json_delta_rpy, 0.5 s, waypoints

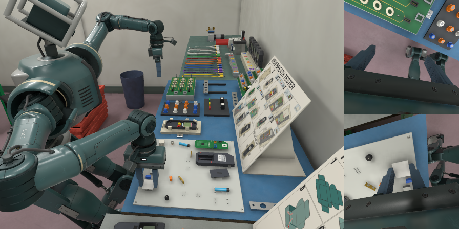R 340 -318 25, 0 0 -100, -98 18 0, 33. L 388 342 146, 0 0 -100, 0 -100 0, 110. Base. Camera 403 -881 567, 3 87 -49, 100 -6 -5

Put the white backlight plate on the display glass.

{"right": {"position": {"x": 79.4, "y": 167.0, "z": 26.2}, "rotation": {"roll": 0.0, "pitch": 1.4, "yaw": 0.0}, "grip": 0.29}, "left": {"position": {"x": -0.1, "y": 0.1, "z": 0.0}}, "base": {"forward": -0.2, "left": -0.1, "turn_left": 0.0}}
